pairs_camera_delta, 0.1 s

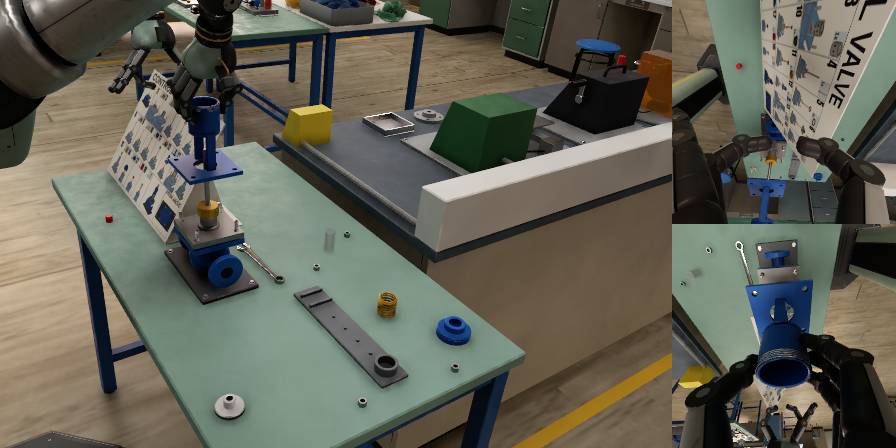R -242 -212 1154, -25 67 70, -83 22 -51, 52, tips 0 -36 144, 23 25 146, 0 34 146, -23 24 146. L -392 -305 1415, 7 95 31, 83 -23 52, 24, tips 0 22 129, 23 -102 130, 0 -20 131, -23 -102 130. Base. Camera 778, 7 -86 -50

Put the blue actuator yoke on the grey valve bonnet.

R: position x=-2 y=+19 z=+10 rotation rx=+0.1 ry=+0.0 rz=-0.1 grip=-15 thumb thumb_x=+0 thumb_y=+32 thumb_z=-10 index index_x=+0 index_y=-19 index_z=-6 middle middle_x=+0 middle_y=-18 middle_z=-3 ring ring_x=+0 ring_y=-17 ring_z=-5 | L: position x=-1 y=+0 z=+0 thumb thumb_x=+0 thumb_y=+0 thumb_z=+0 index index_x=+0 index_y=-2 index_z=-1 middle middle_x=+0 middle_y=+0 middle_z=-1 ring ring_x=+0 ring_y=-2 ring_z=-1 | base forward=+0 left=+0 turn_left=+0.0
